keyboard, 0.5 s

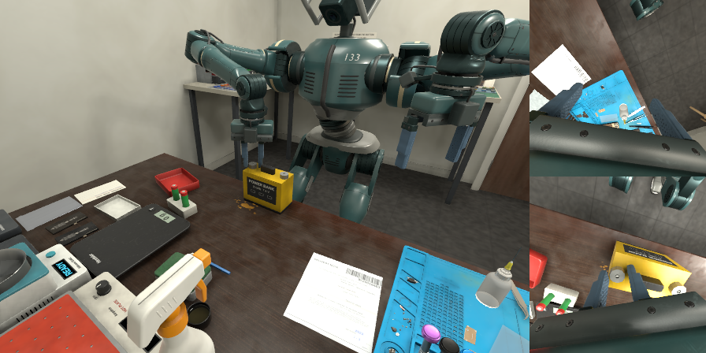R -32 320 667, 0 100 0, 100 0 -9, 31. L 316 205 449, -1 100 0, 97 1 26, 110. Base. Camera 436, 0 48 88, 100 0 0

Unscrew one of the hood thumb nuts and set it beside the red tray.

R> s1 e60
